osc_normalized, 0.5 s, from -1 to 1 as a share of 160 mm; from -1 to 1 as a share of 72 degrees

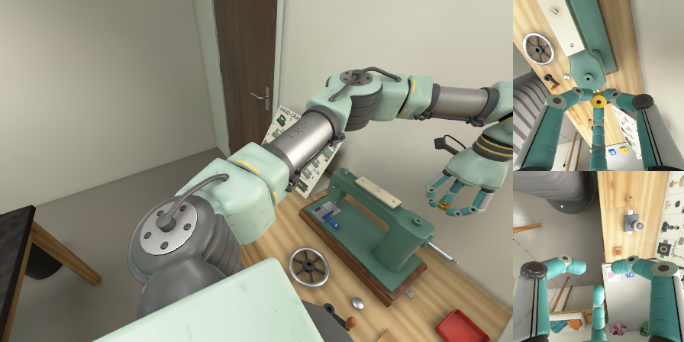R 307 -345 398, 0 -1 -100, 86 -51 0, 40, tips 0 -28 133, 24 14 133, -24 14 133. L 606 165 328, 0 0 -100, 96 27 0, 20, tips 0 17 146, 15 -9 146, -17 -9 146. Base. Head 65 41. Camera 68 70 708, 32 69 -65, 90 -43 -1

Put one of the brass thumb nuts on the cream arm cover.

[-0.013, -0.008, -0.003, 0.002, -0.002, 0.000, 0.43, 0.000, 0.000, 0.000, 0.000, 0.000, 0.000, 0.000, 0.000, 0.000, -0.019, -0.017, 0.008, 0.001, -0.002, 0.002, 0.93, 0.000, 0.000, 0.000, 0.000, 0.000, 0.000, 0.000, 0.000, 0.000, -0.087, 0.412, 0.095, 0.000, 0.000]
